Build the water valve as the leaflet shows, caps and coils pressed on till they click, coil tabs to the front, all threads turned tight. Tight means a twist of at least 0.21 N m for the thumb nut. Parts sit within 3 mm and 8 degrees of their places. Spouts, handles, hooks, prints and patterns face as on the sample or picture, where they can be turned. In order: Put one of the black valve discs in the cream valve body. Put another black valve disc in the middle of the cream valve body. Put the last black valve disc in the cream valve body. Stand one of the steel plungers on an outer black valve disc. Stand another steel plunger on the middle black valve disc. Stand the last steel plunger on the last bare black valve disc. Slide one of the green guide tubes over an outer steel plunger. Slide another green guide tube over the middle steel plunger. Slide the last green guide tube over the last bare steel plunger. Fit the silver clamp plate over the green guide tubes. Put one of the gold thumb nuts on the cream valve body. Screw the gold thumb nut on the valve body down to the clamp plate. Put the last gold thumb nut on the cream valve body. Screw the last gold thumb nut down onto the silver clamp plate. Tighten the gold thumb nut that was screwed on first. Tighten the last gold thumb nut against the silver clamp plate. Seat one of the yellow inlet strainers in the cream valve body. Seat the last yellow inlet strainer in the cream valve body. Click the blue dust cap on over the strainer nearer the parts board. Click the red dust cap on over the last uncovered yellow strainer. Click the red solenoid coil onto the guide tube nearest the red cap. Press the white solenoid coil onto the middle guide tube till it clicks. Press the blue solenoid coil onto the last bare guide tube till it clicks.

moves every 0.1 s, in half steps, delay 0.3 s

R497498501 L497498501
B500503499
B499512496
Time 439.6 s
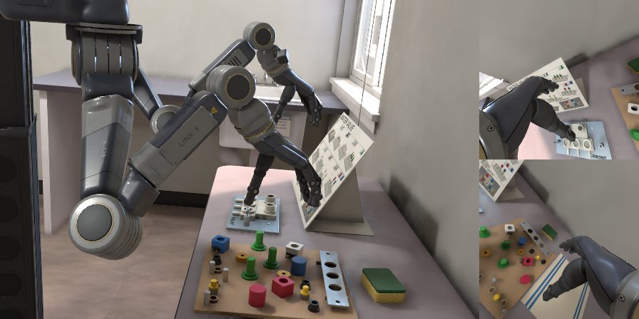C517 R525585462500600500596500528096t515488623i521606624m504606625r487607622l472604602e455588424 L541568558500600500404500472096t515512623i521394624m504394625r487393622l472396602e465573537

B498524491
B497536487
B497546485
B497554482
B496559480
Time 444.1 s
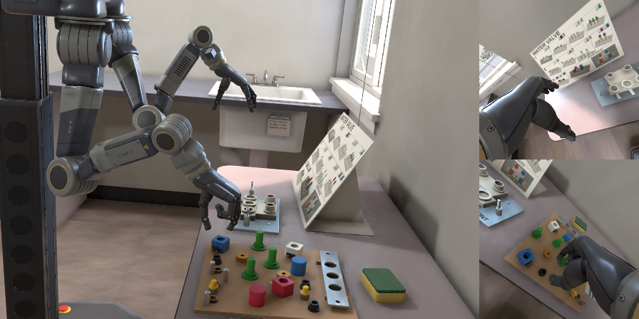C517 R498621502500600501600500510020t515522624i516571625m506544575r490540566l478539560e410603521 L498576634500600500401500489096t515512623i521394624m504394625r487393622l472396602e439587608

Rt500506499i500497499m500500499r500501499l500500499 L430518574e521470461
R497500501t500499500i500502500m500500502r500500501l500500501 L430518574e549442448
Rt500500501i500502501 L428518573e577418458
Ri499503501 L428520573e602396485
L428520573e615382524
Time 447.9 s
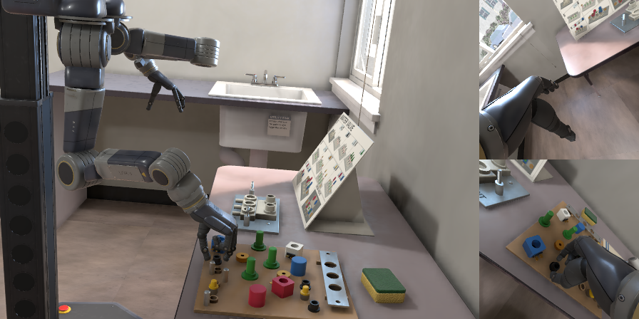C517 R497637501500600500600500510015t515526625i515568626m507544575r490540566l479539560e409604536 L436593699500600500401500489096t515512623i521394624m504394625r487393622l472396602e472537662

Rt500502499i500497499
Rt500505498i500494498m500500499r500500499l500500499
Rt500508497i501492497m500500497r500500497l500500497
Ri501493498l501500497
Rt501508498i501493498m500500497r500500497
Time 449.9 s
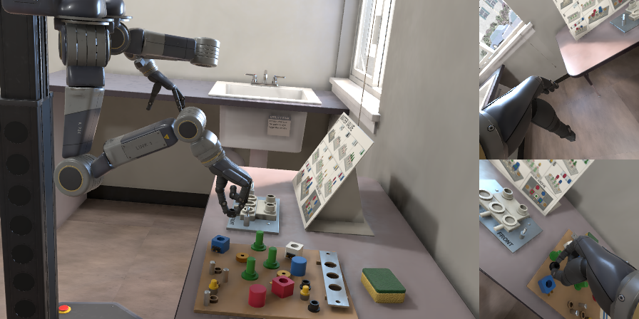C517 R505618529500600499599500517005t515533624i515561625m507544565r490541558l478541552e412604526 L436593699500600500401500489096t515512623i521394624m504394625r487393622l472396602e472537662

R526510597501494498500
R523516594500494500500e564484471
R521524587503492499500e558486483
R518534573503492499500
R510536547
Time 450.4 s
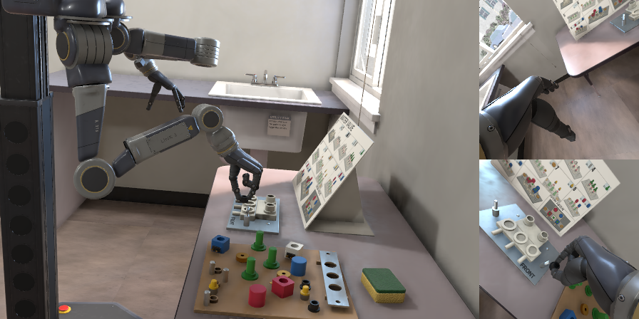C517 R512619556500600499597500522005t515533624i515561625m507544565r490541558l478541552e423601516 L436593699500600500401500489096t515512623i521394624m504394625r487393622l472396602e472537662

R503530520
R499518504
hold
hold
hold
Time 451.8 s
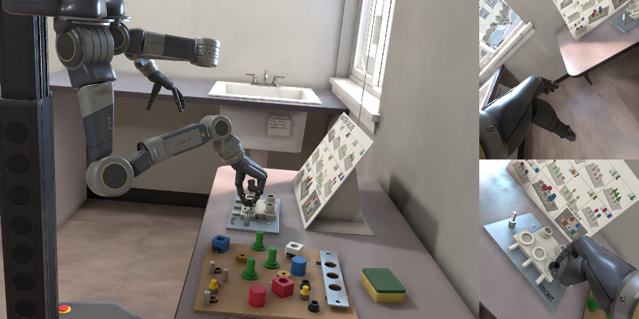C517 R516628570500600500596500526005t515533624i515561625m507544565r490541558l478541552e432600515 L436593699500600500401500489096t515512623i521394624m504394625r487393622l472396602e472537662

R499508497
R498508499
R498506499
R498504499
hold
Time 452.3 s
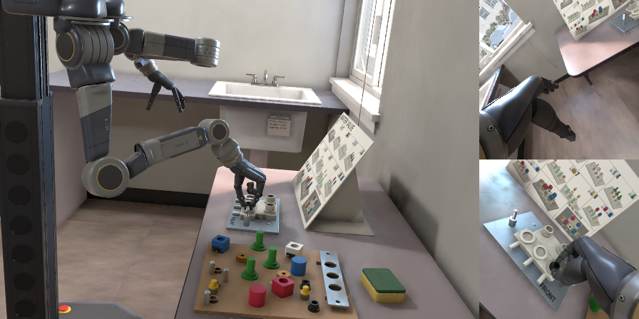C517 R516630570502600501596498526005t515533624i515561625m507544565r490541558l478541552e429601516 L436593699500600500401500489096t515512623i521394624m504394625r487393622l472396602e472537662

hold
hold
hold
hold
Rt500504499i500496499r500501500
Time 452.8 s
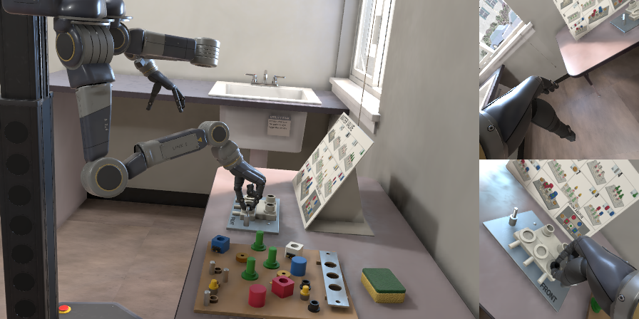C517 R516632570502600501596498526005t515533624i515561625m507544565r490541558l478541552e429601517 L436593699500600500401500489096t515512623i521394624m504394625r487393622l472396602e472537662

Rt500499500i500499500r500500499
R498498499t500498500i500501500r500499500
Rt500497500i500503500r500499500
Rt500497500i500504500
hold
R499496497t500498500m500499503r500500503l500500502
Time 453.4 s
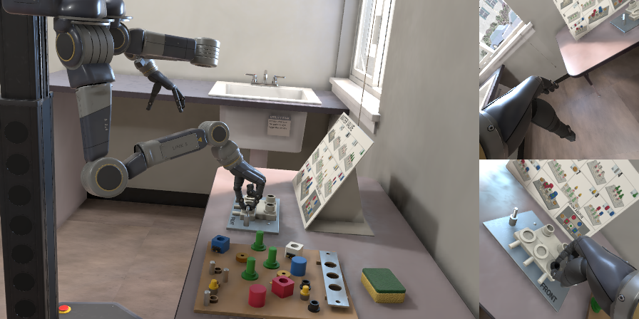C517 R516631570502600501596498526008t515531625i515563626m507544565r490541557l478541552e429601517 L436593699500600500401500489096t515512623i521394624m504394625r487393622l472396602e472537662

R501480492m500498504r500500504l500500503
R504464482t500497500i500502500m500500507l501498505
R512456456500504500500r500500502l500499503
R523458427500510500500m499501504r500500502e514490473
R530470409500510500500r500500502l500500502
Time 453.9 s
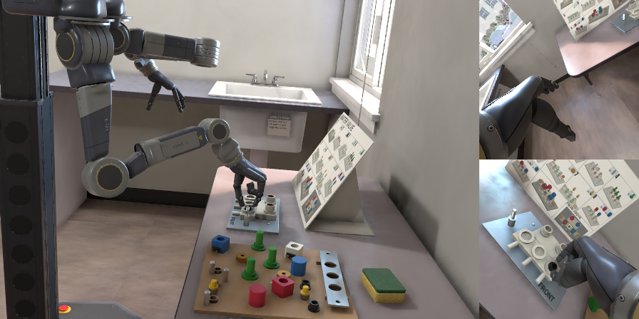C517 R516629569502600501596498526012t515528624i515566626m507542568r490541561l478541555e429601516 L436593699500600500401500489096t515512623i521394624m504394625r487393622l472396602e472537662

R533484399499508502500m500500502r500500502
R535494396499508502500r500500502
R535498394500510500500m500500501r500500502
R533498395500510500500r500500502l501499501e506486468
R533498395500510500500e511480464
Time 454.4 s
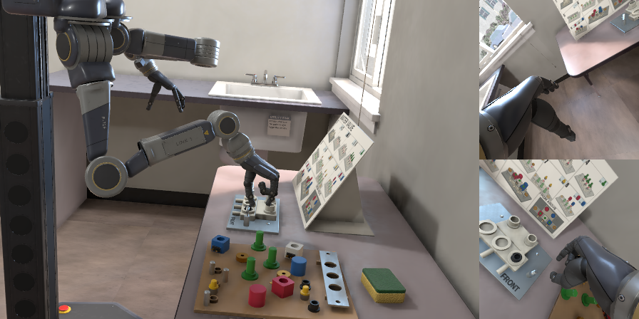C517 R524621547501600500598499519015t515526624i515568626m506543574r490540564l478540558e432598510 L436593699500600500401500489096t515512623i521394624m504394625r487393622l472396602e472537662

R535498396498510499500e515480465
R535498396498510499500e517478466
R535498396500510500500
R535500396500508500500
R534504397500508500500
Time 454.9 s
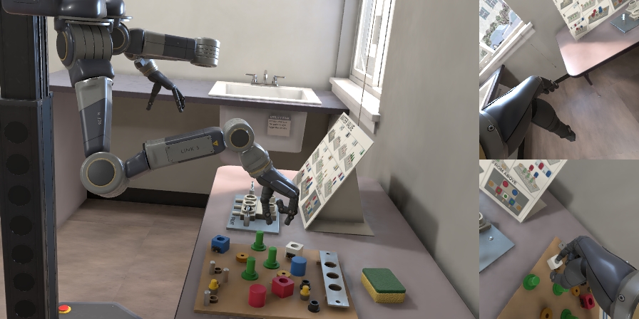C517 R533621518501600500600499510015t515525624i515568626m506543574r490540566l479539560e434594502 L436593698500600500401500489096t515512623i521394624m504394625r487393622l472396602e472537662

R532510399500510500500
R530526409498510499500
R524542424498510499500
R515546454e514488492
R504538482
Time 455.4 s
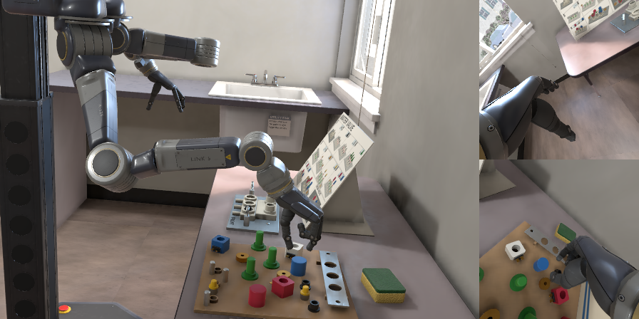C517 R543623489500600500600500501015t515525624i515568626m506543574r490540566l479539560e440587493 L436593698500600500401500489096t515512623i521394624m504394625r487393622l472396602e472537662

R500520496
R497506501
hold
hold
hold
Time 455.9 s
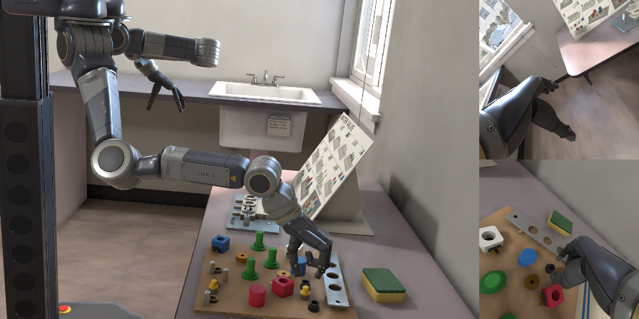C517 R546632480500600500600500497015t515525624i515568626m506543574r490540566l479539560e443584491 L436593698500600500401500489096t515512623i521394624m504394625r487393622l472396602e472537662

hold
hold
R499498504
hold
hold
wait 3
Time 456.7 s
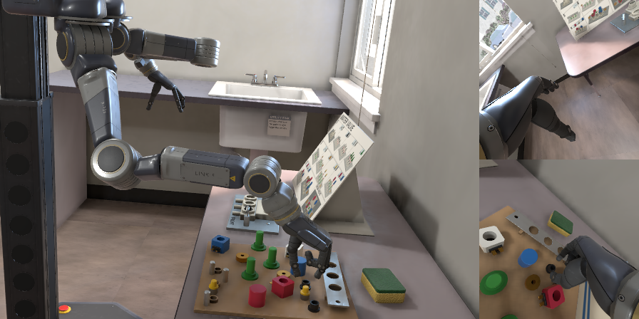C517 R546632481500600499600500497015t515525624i515568626m506543574r490540566l479539560e443584492 L436593698500600500401500489096t515512623i521394624m504394625r487393622l472396602e472537662

hold
R498506499
R496516499
R496520500
R497518501
hold
R498502499
hold
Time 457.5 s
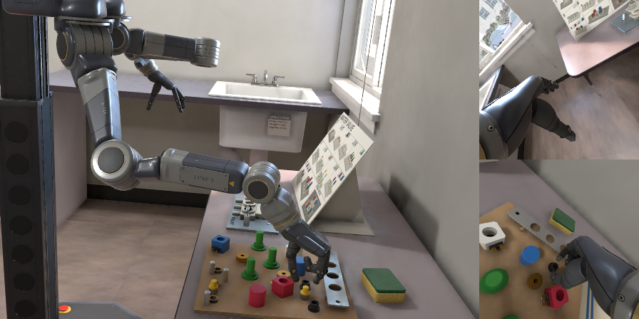C517 R546636480500600500600500497015t515525624i515568626m506543574r490540566l479539560e443585492 L436593698500600500401500489096t515512623i521394624m504394625r487393622l472396602e472537662

Rt500505500i500494500
hold
Rt500505500i500493500
Rt500505500i501493500
Rt500505500i501493500
Rt500502499i500496498
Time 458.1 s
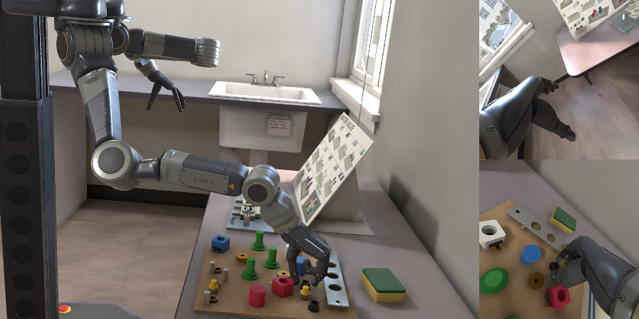C517 R546637480500600500600500497010t515529625i515564626m506543574r490540566l479539560e443585493 L436593698500600500401500489096t515512623i521394624m504394625r487393622l472396602e472537662

Rt501507498i501492497m500500498r500500498l500501498
Rt501508497m500500497r500500497l500500497
Rt501510497i501492498m500500497
Rt501509498m500500497r500500497l501500498
Rt501508498m500500497r500500497l501501498
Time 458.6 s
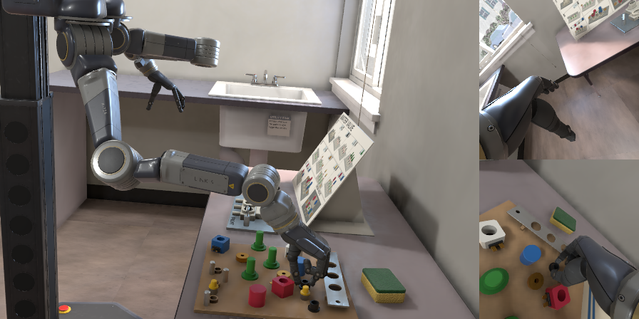C517 R546637480500600499600500497006t515530625i516559626m506543574r490540566l479539559e443585493 L436593698500600500401500489096t515512623i521394624m504394625r487393622l472396602e472537662

hold
Rm500500497r500500497l500500498
R499488504
R498470506m500500497r500501498l500500498
R492454521500498500500
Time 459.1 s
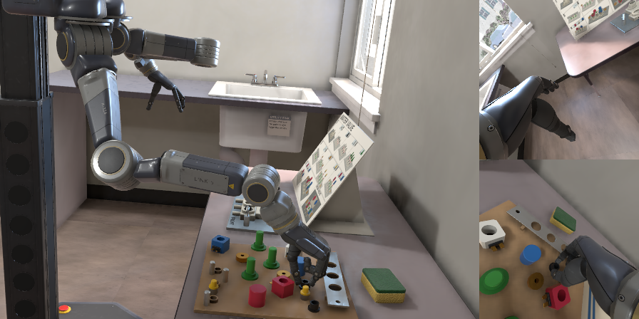C517 R546637480500600500600500497005t515531624i516559626m506544569r490540561l479540555e443585493 L436593698500600500401500489096t515512623i521394624m504394625r487393622l472396602e472537662

R484442548500494500500
R477448573500492500500m500501498r499501499l500501499
R471466589500492500500e482518515
R468482601502492501500e482520521
R469492606502492501500e483522528
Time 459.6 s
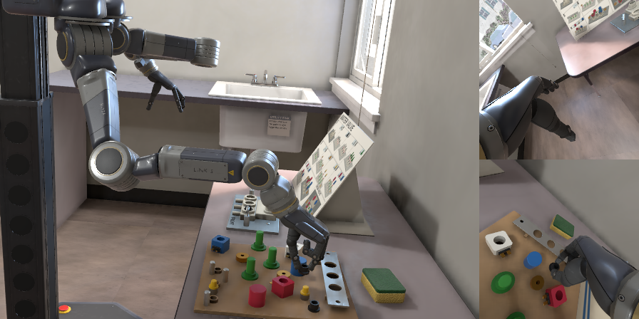C517 R544628486500600499600500500005t515531624i516559626m506544566r491541559l479540553e442586493 L436593698500600500401500489096t515512623i521394624m504394625r487393622l472396602e472537662

R469498606500492500500e486522531
R470500604500490500500
R470500602500490500500
R468500603500492500500
R468500603502492501500
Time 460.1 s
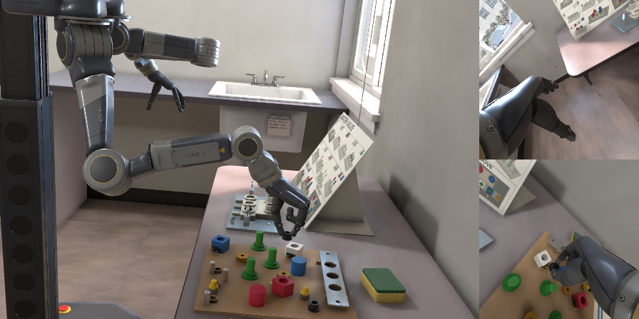C517 R537623513500600500600500507006t515531624i516559626m506545564r490542558l478541552e436592499 L436593698500600500401500489096t515512623i521394624m504394625r487393622l472396602e472537662

R468500603502492501500e505508521
R470500604500492500500
R470500602500490500500
R468500603502492501500
R468500603500494500500
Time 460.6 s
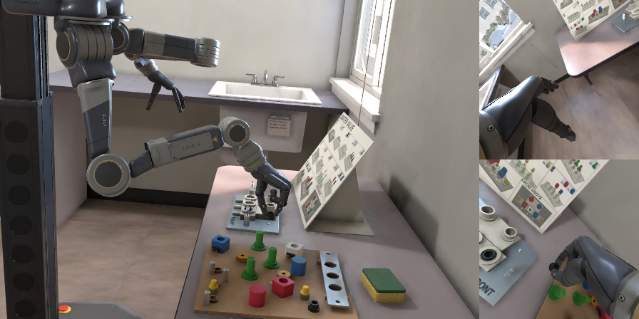C517 R529623542500600500599500515006t515531624i516559626m506545564r490542558l478541552e434596508 L436593699500600500401500489096t515512623i521394624m504394625r487393622l472396602e472537662

R469504600500492500500e529494519
R472510592500492500500
R477516573500494500500
R484522548502494501500
R492518522
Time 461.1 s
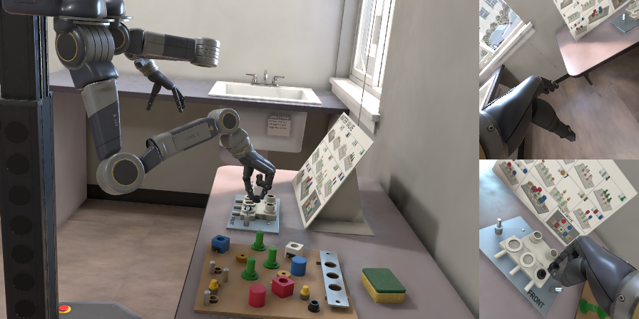C517 R520624571500600500597500523006t515531624i516559626m506545564r490542558l478541552e440597514 L436593699500600500401500489096t515512623i521394624m504394625r487393622l472396602e472537662

R495508507 L497498497
R498502499
hold
hold
hold
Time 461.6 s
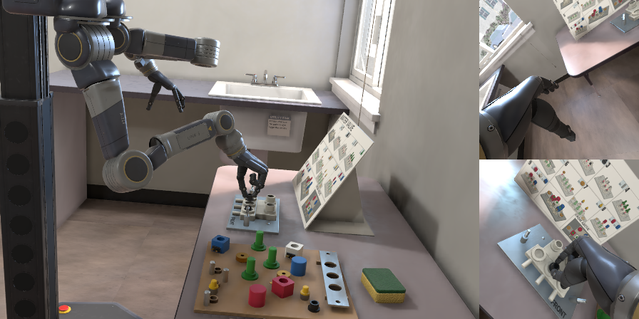C517 R517628583500600500596500527006t515531624i516559626m506545564r490542558l478541552e442597518 L436593699500600500401500489096t515512623i521394624m504394625r487393622l472396602e472537662

hold
hold
hold
hold
R499498497
hold
hold
R499500497
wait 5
R496500499499500497500
R496502499500500496500
R497504497
R499506497
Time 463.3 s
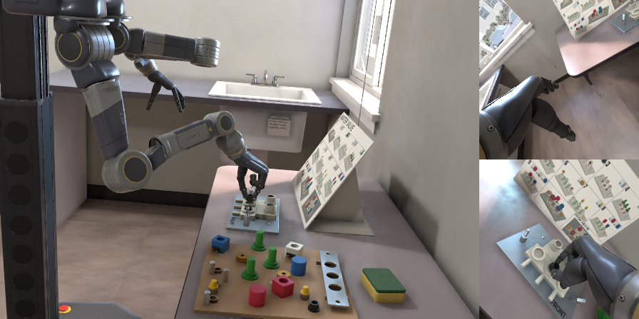C517 R517628582500600500596500527006t515531624i516559626m506545564r490542558l478541552e442597518 L436593698500600500401500489096t515512623i521394624m504394625r487393622l472396602e472537662

R498508499
R498508499
R499508497
R499508497
hold
